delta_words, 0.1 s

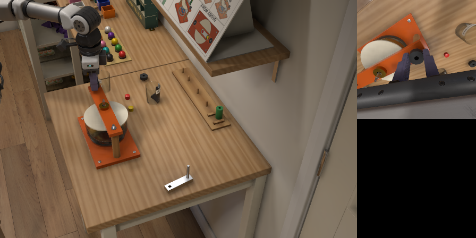R -251 877 1134, 0 100 0, -11 0 99, 27. Base. Camera 1028, 1 67 74, 100 -2 0

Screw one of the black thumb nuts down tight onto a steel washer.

R down 1 cw 28 close 9 B500500500
